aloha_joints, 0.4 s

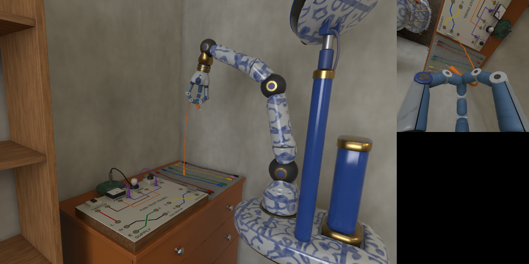R joints -5 6 4 62 -4 98 11, 474 46 1377, 25 -3 -97, 97 -5 25, 1, tips 0 -9 130, 8 2 134, -8 2 134. Torso joints 572. Base. Camera -158 940 1439, 55 -81 -18, -82 -57 4
[-0.091, 0.100, 0.067, 1.081, -0.072, 1.714, 0.193, 0.01, 0.000, -0.009, 0.130, 0.008, 0.002, 0.134, -0.008, 0.002, 0.134, 0.572, 0.000, 0.000, 0.000]

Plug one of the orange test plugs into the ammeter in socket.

[-0.210, 0.029, 0.156, 1.307, -0.080, 1.607, 0.413, 0.00, 0.000, -0.008, 0.129, -0.002, -0.001, 0.127, 0.002, -0.001, 0.127, 0.572, 0.000, 0.000, 0.000]
